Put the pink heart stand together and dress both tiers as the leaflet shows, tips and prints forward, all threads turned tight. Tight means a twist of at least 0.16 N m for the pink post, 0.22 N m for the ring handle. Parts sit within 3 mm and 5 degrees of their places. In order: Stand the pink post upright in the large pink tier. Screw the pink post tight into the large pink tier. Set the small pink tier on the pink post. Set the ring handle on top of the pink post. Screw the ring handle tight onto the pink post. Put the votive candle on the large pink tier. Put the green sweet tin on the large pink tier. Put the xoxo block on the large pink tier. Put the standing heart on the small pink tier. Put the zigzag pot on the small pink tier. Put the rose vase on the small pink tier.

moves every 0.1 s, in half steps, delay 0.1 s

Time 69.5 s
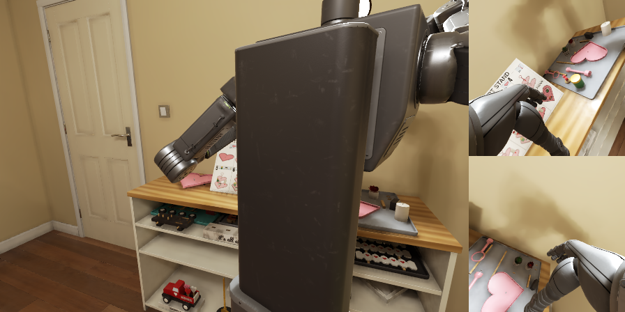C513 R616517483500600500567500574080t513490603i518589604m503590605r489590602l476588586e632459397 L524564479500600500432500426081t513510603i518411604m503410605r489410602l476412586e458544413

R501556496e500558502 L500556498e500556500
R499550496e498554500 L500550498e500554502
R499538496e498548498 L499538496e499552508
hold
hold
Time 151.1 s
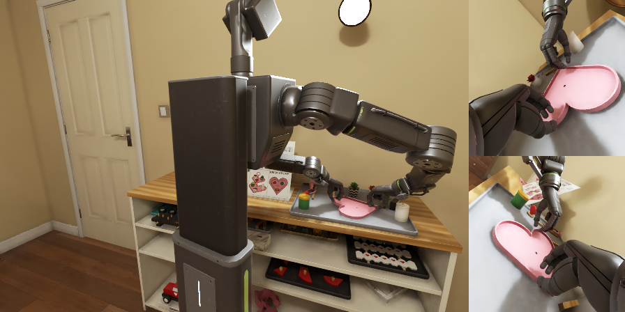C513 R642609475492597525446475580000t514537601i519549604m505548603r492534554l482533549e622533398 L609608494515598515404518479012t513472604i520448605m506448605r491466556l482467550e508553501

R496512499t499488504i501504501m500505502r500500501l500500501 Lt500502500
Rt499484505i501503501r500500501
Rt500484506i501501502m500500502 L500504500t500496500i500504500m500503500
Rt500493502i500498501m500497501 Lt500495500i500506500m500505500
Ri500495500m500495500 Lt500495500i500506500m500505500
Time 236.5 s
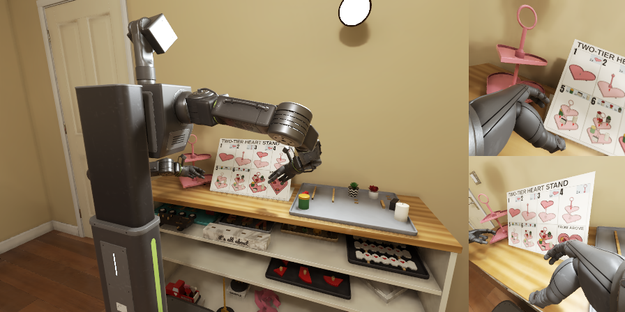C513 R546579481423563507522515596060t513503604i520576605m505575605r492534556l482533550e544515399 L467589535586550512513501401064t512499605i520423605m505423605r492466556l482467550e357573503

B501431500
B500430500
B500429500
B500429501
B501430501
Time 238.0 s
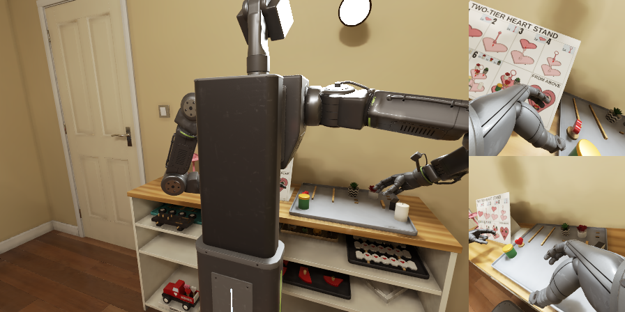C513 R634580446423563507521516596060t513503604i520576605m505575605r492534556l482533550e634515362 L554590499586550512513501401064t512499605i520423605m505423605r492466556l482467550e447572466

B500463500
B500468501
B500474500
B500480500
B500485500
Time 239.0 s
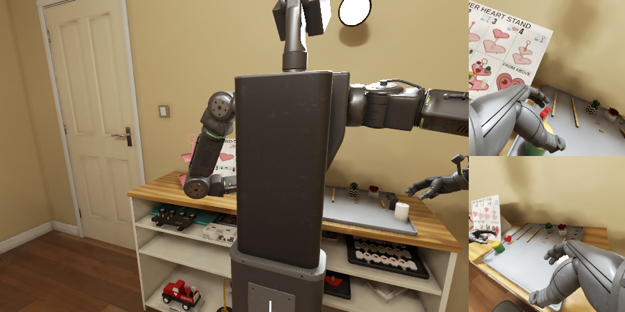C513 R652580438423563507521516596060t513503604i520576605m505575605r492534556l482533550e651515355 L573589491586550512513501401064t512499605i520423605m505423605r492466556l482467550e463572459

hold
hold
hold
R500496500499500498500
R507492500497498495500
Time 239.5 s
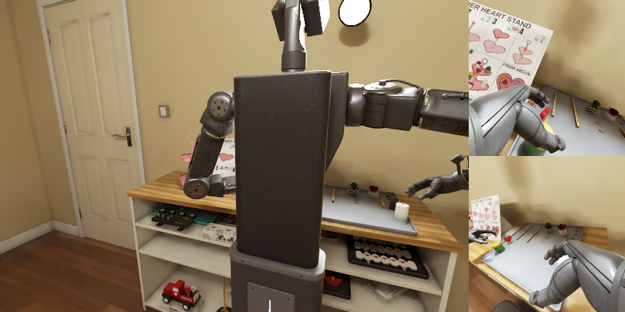C513 R652580438423563507521516596060t513503604i520576605m505575605r492534556l482533550e651515355 L573589491586550512513501401064t512499605i520423605m505423605r492466556l482467550e463572459

R516486501496496491500e510484510
R524480503494492487500e516472516
R528476509493490486500e520466522
R530472515490486482500e526462531
R530468525491484480500e529464538
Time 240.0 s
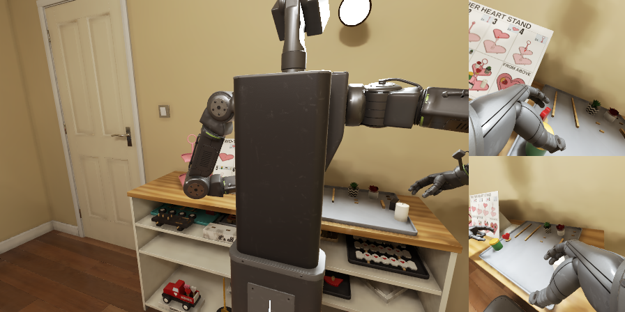C513 R656577439427569501518518597060t513503604i520576605m505575605r492534556l482533550e654510359 L573590491586550512513501401064t512499605i520423605m505423605r492466556l482467550e463572459

R528466537491482480500e532464546
R521466548494478480500e532470556 Le500498500
R511470561493476483500e535478564
R499476572494476485500e534490569 Le502498499
R486482581496476488500
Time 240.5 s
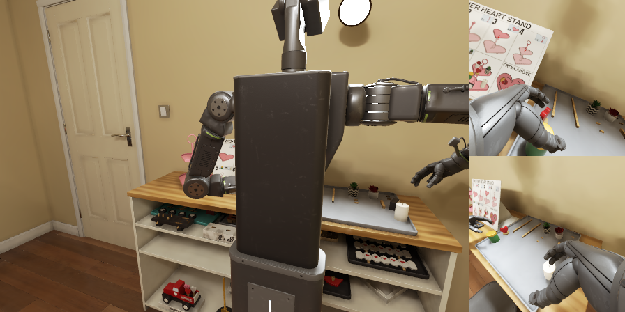C513 R662571447438577487507522597060t513503604i520576605m505575605r492534556l482533550e660504370 L573589491586550512513501401064t512499605i520423605m505423605r492466556l482467550e463572459

R475488586500476493500
R465494586504480499500e521526573
R459500582508484504500e515552560 Le501506502
R455508572508490509500e506570547
R457514561511496512500e499584537
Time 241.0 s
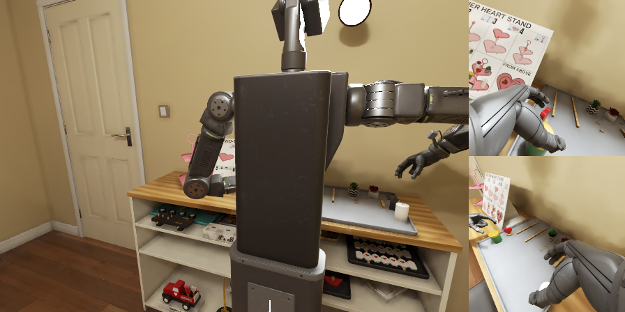C513 R657569463443579479494521598060t513503604i520576605m505575605r492534556l482533550e664509383 L573590491586550512513501401064t512499605i520423605m505423605r492466556l482467550e463573459

R461522552511502516500e490598524
R474526535511510519500e481598508
R490526517509516520500e475588493
R502526499506522520500e472580481
R513528484505526518500e467574470
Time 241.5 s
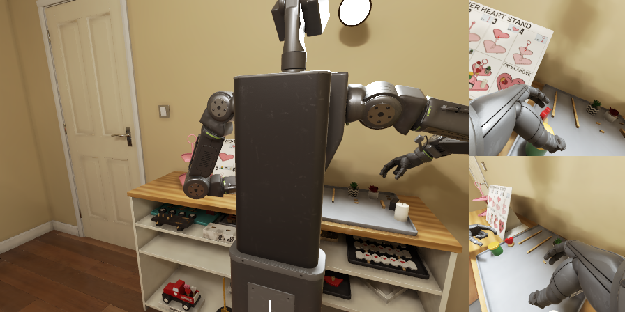C513 R651574472434573486494514599060t513503604i520576605m505575605r492534556l482533550e661527385 L573590491586550512513501401064t512499605i520423605m505423605r492466556l482467550e463572459

R524528471501528516500e465564464
R530528462500528514500e463556460
R532526456498528511500e464546459
R531524454497526509500e468536461
R528520456497522507500e473526465
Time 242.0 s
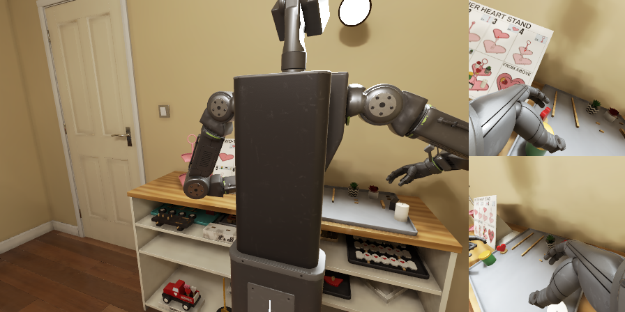C513 R656579467425566500512514598060t513503604i520576605m505575605r492534556l482533550e654538377 L573589491586550512513501401064t512499605i520423605m505423605r492466556l482467550e463572459

R523516462498516504500e479518473
R515510473498512504500
R509504484
hold
hold
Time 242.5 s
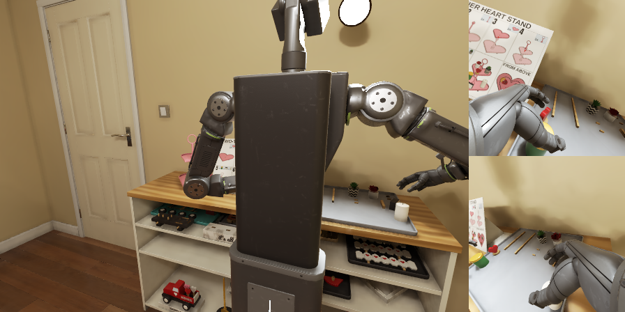C513 R661582461423563507521516596060t513503604i520576605m505575605r492534556l482533550e651540373 L573589491586550512513501401064t512499605i520423605m505423605r492466556l482467550e463572459

hold
R497530500 L497520500
R497560500 L497542500
R496586501 L497560500497500500500
R496590501500500497500 L497566500
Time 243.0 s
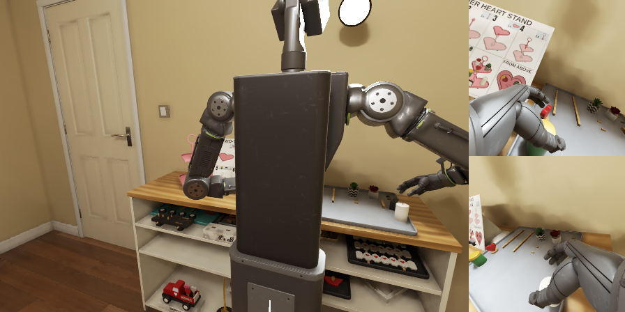C513 R661591461423563507521516596060t513503604i520576605m505575605r492534556l482533550e650544375 L573596491586550512513500401064t512499605i520423605m505423605r492466556l482467550e463573457

R496582501 L497560500e503504491
R497568500 L494548499500500500500e505504494
R497544500 L496532498
hold
hold
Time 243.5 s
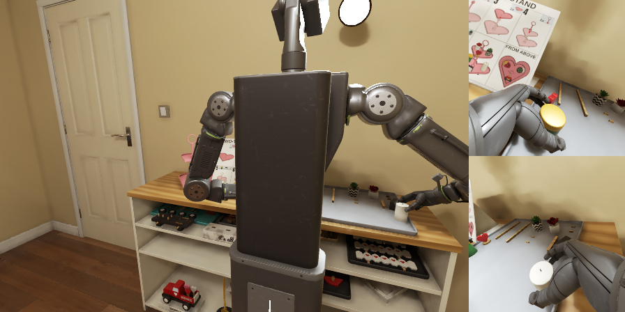C513 R660602461423564507521516596060t513503604i520576605m505575605r492534556l482533550e647550379 L573604491586550511513500401064t512499605i520423605m505423605r492466556l482467550e464574456

Rt500503500i500497500m500497500 Lt500498500i500503500m500503500
Rt500509500i500491500m500492500 Lt500493500i500508500m500508500
Rt500513500i500488500m500488500 Lt500489500i500512500m500512500
Rt500512500i500488500m500488500 Lt500489500i500512500m500512500
Rt500501500i500499500m500498500 Lt500490500i500505500m500505500
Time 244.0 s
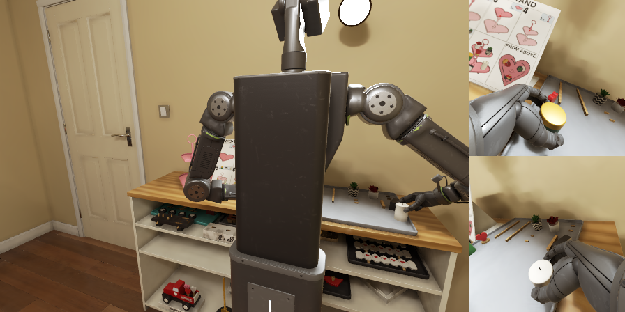C513 R660602461423564507521516596040t513513605i520565605m505565606r492534556l482533550e647550379 L573604491586550511513500401045t512490605i520433605m505433605r492466556l482467550e464574456

Rt500503500i499500500m500499499r500500499l500500499 Lt500502500i500501500m500505500
Rt500508499i499499500m500498499r500500497l501500498 Lt501497500i500502500m500501500
Rt501511498i499496499m500496498 Lt501493499i499505499m500504499r500500498l500500499
Rm500495499l501500498 Lt501486498i499506499m500504498l500500498
Rt501511498i500493499m500492498r500500498l501500498 Lt501487498r500500497l501500498
Rr500500498 Lt500487498i500507499m500506498l501500498
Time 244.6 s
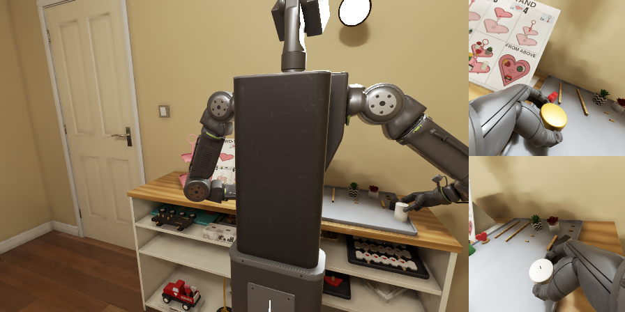C513 R660602461423564507521516596038t513515604i519564605m505566605r492534553l483533548e647550379 L573604491586550511513500401042t513489605i520435605m505435605r492466554l482467548e464574456

Rt500511499r500500498l500500498 L497498500m500507499r500500498l501500498
Rr500500498l500500498 Lr500500498l500500498
Lr500500498l500500498
Rt500512498i499496499m500493499r500500498l500500498
R488490501500506500500 L498486497t501487499r500500498l500500498
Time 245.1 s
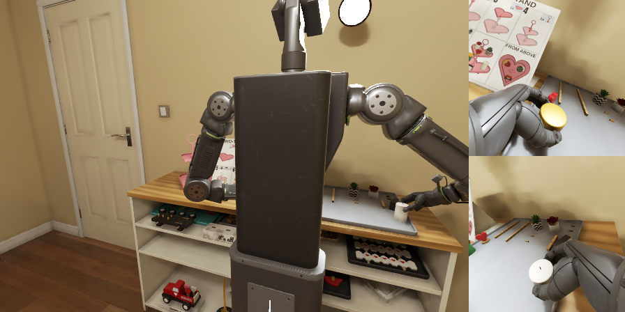C513 R660602461423564507521515596037t513514605i520563605m505565605r492534550l483533545e647550379 L573604491586550511513500401042t512489604i520435605m505435605r492466551l482467546e464574456

R469476504500516500500 L497466495
R438458512500532500500r500501498l500501499 L497440492
R403442519499550498500 L496422491r500499498l500499499e493494515
R378434524499562498500 L495420489e494494516
R367432526503564500500e489442418 L494430492
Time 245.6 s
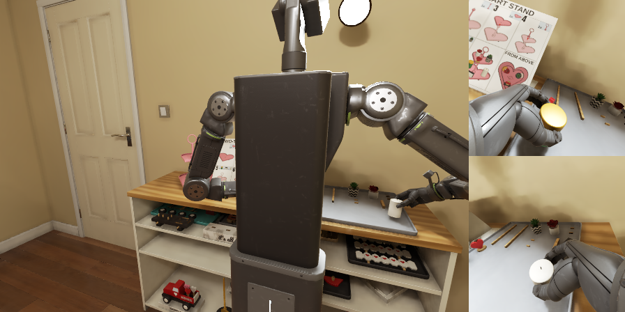C513 R651597463427565520539517590037t513514604i519564605m505565605r492535548l482534544e644545366 L572595490586550511513500401042t512489605i520435605m505435605r492466549l482466544e463573457

R370434527507558503500r499501499l500501499e459494441 L495448493
R391442525508548504500e428546460
R422456520507538503500e417570475 Lt502487498r499499499l500499499
R458474512e442552490
R482488505e472526498
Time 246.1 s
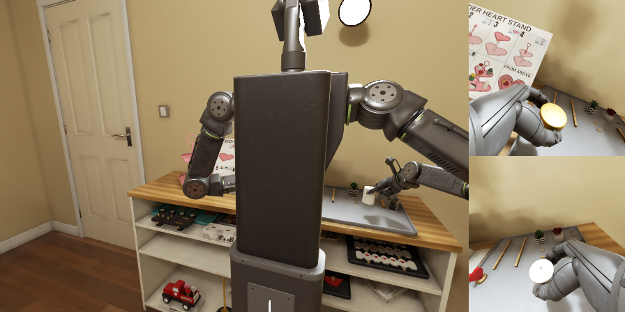C513 R630586469438564545568515572037t513514604i519564605m505565605r491535547l482535543e633549357 L572587489586550511513500401041t512489605i520435605m505435605r492465547l482466543e463572459

hold
hold
hold
hold
B500502500
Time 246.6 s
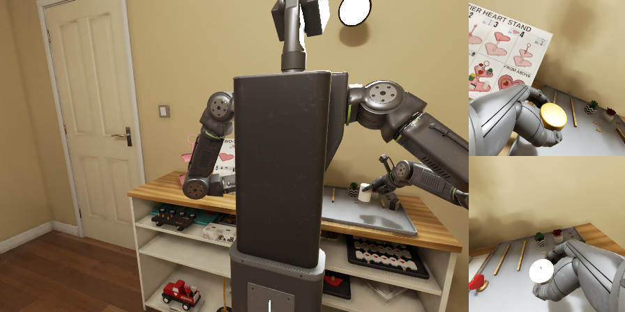C513 R629585469439564547570515570037t513514604i519564605m505565605r491535547l482535543e632550357 L572587489586550511513500401041t513489604i520435605m505436605r491464547l482465542e463572459

B500508500
L497498500 B500515500
B500522500
B500528500
B500534500
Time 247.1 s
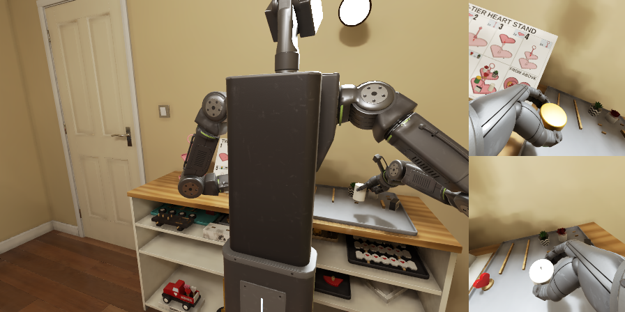C513 R621585473439564547570515570037t513514604i519564605m505565605r491535547l482535543e625550360 L564587493586550511513500401041t513489604i520435605m505436605r491464547l482465542e455572462

B500540500
B500546500
B500552500
B500557500
B500561500
